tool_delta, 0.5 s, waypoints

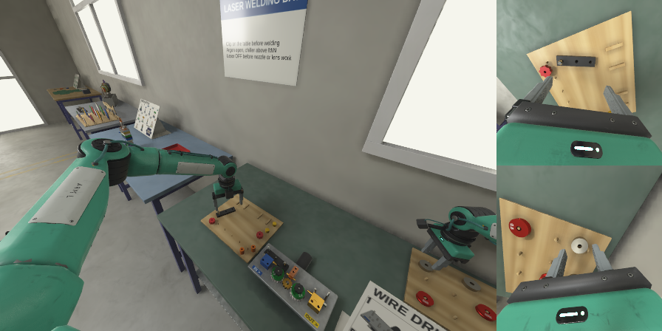R 649 625 349, -1 100 0, 22 0 98, 51. L -89 597 583, 1 100 0, 95 0 31, 103. Base. Camera 689, 0 55 84, 100 0 0

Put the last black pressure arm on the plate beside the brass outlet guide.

R500500500 L532487527500500484500 B500500500
